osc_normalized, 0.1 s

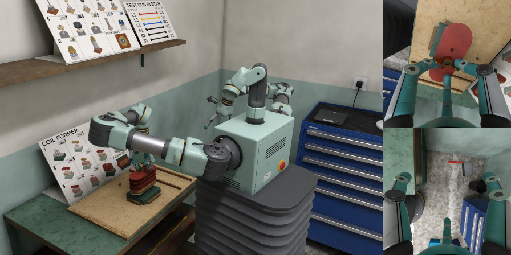R 430 -357 205, 39 -14 -91, -28 -96 2, 142, tips 0 -82 147, 71 41 147, -71 41 147. L 454 154 158, 0 0 -100, 47 88 0, 34, tips 0 25 147, 21 -13 147, -22 -12 147. Camera -520 998 878, 59 -71 -39, -76 -65 1

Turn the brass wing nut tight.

[0.000, 0.000, 0.000, 0.000, 0.000, 0.000, -1.00, 0.000, 0.000, 0.000, 0.000, 0.000, 0.000, 0.000, 0.000, 0.000, -0.018, -0.001, 0.000, 0.000, 0.001, -0.353, 0.52, 0.000, 0.000, 0.000, 0.000, 0.000, 0.000, 0.000, 0.000, 0.000]
